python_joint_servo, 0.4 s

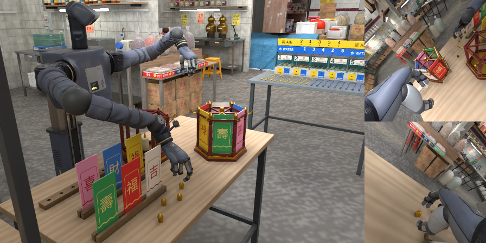R joints 87 35 -114 91 45 -59 93, 622 -190 57, 0 0 -100, 96 -26 0, 40, tips 15 19 125, 24 74 126, 6 75 126, -10 40 66, -21 38 59. L joints 87 84 -60 117 99 -77 5, 447 339 352, 0 0 -100, -87 50 0, 40, tips 15 -19 124, 23 -75 126, 7 -74 125, -10 -41 66, -22 -39 60. Torso joints 729. Base. Camera 1018 -1141 652, -35 87 -34, 93 37 -1
right.servo_j([1.518, 0.616, -1.988, 1.590, 0.785, -1.034, 1.620])
right.gripper.move(0.040)
right.move_thumb(0.015, 0.019, 0.125)
right.move_index(0.024, 0.074, 0.126)
right.move_middle(0.006, 0.075, 0.126)
right.move_ring(-0.010, 0.040, 0.066)
right.move_little(-0.021, 0.038, 0.059)
left.servo_j([1.518, 1.463, -1.049, 2.038, 1.729, -1.346, 0.089])
left.gripper.move(0.040)
left.move_thumb(0.015, -0.019, 0.124)
left.move_index(0.023, -0.075, 0.126)
left.move_middle(0.007, -0.074, 0.125)
left.move_ring(-0.010, -0.041, 0.066)
left.move_little(-0.022, -0.039, 0.060)
torso.move(0.729)
base.move(0.000, 0.000, 0.000)

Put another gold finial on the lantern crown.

right.servo_j([1.454, 0.594, -1.988, 1.524, 0.740, -0.991, 1.631])
right.gripper.move(0.032)
right.move_thumb(0.015, 0.026, 0.124)
right.move_index(0.024, 0.070, 0.126)
right.move_middle(0.006, 0.071, 0.126)
right.move_little(-0.021, 0.039, 0.059)
left.servo_j([1.518, 1.464, -1.049, 2.039, 1.730, -1.345, 0.089])
left.move_little(-0.021, -0.039, 0.060)
